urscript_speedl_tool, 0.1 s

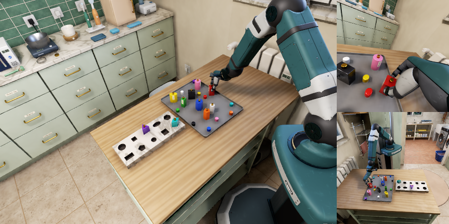R 185 733 892, -30 95 2, 5 0 100, 15, tips 15 24 125, 15 64 126, 7 44 66. Base. Camera 1550, -6 72 70, 100 9 0

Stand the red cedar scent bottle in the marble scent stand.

speedl(in_tool([0.005, -0.004, 0.009, 0.00, 0.00, 0.00]), a=5)
rq_move(254)
set_thumb([0.000, 0.000, 0.000])
set_index([0.000, 0.000, 0.000])
set_middle([0.000, 0.000, 0.000])
set_base([0.000, 0.000, 0.00])
